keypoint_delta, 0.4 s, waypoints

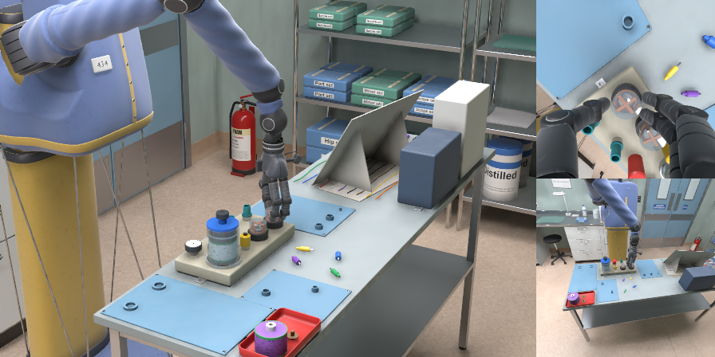R 11 999 2198, -1 100 0, 35 0 -94, 50, tips 0 -37 176, 15 35 178, -15 36 178. Base. Camera 1052, 0 38 92, 100 0 0

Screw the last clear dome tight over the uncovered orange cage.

R500500500511501481491501522t500508500i500498500m500494500 B500499500
